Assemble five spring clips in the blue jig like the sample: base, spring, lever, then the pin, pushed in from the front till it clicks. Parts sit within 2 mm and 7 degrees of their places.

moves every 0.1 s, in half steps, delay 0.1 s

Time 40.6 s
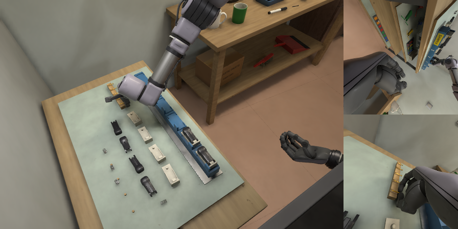C552 R443672407488599503467493594000t515539609i521554610m505543574r489540566l473538560e517578411 L593668358440460569551414494010t515466624i522441625m505441625r488440622l469439610e653592354

R500486500t501504496i500496496m500500497r500500497l500500497
R503462503t501506496i500495496
R511436503t501506497m500500497r500500497
R539424488494500497500i500494497m500500497r500500497l500500498
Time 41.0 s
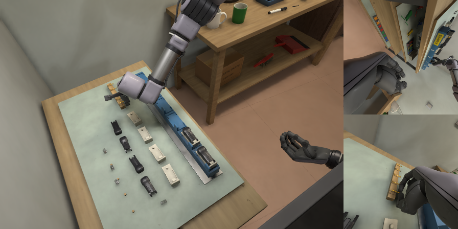C552 R444666408488599503467493594000t515539608i521554609m505543572r489540564l473538557e516573420 L593668358440460569551414494010t515466624i522441625m505441625r488440622l469439610e653592354

R569432466490500493500m500500497r500500497l500500498
R594456446487500487500m500500497r500500497l500500498
R604484436486502486500m500500497r500500497l500500498
R611498429483502486500
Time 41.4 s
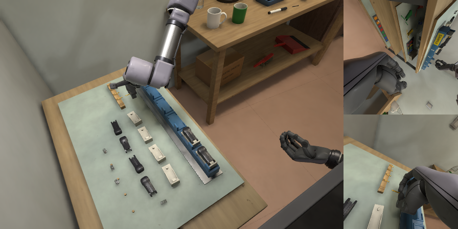C552 R459654400493600496466501594000t515539608i521554609m505544568r489540560l473538555e516564433 L593668358440460569551414494010t515466624i522441625m505441625r488440622l469439610e653592354

R609502430483502486500m500500497r500501497l500501498
R609502430483502486500
R608502429483500486500
R608502429483500486500m500501498r500501499l500501498
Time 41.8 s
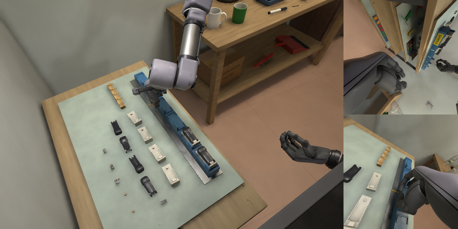C552 R479654387501599486468513594000t515539608i521554609m505544565r488541557l473538553e524569434 L593668358440460569551414494010t515466624i522441625m505441625r488440622l469439610e653592354

R605502432483502486500
R608502429483502486500
R606502430484502488500r500502499l500501499
R602504432484502488500
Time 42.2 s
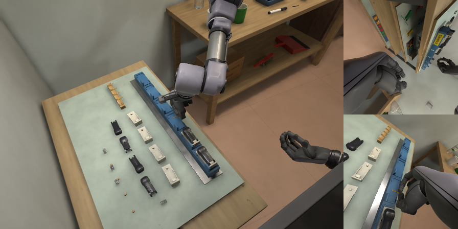C552 R503654372510596474471528591000t515539608i521554609m505545563r488542556l472539551e542579430 L593668358440460569551414494010t515466624i522441625m505441625r488440622l469439610e653592354

R597510435484500488500
R560528452490500490500
R526542470494500494500
R501530487
